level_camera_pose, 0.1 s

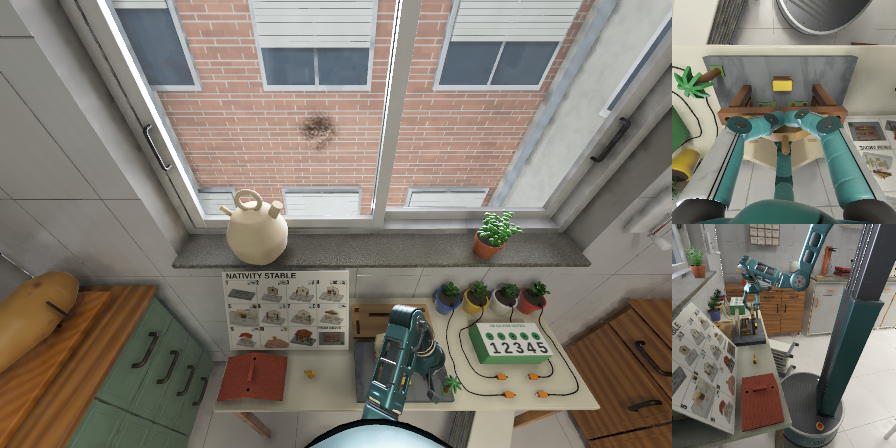R 216 791 249, -4 100 6, -87 -6 49, 6, tips 0 -6 151, 6 3 150, -19 11 152. Base. Head 25 43. Camera 949, 0 68 73, 100 0 0
R554698312496600506413494549006t500500500i500500500m500500500 B500500500 E500500

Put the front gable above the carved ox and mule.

R554699312496600506413494549024t500523483i473484476m534480475
